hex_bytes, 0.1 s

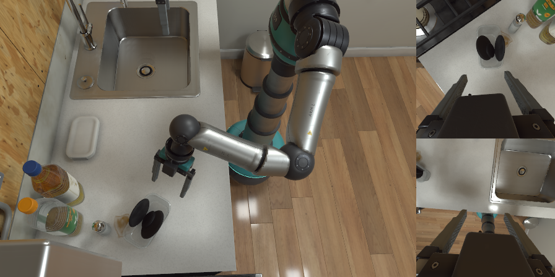R -97 563 620, 0 100 0, -4 0 100, 80. L -90 804 243, -23 93 -28, -87 -7 48, 80. Camera 984, 2 90 43, 100 -2 0

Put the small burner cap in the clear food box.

done
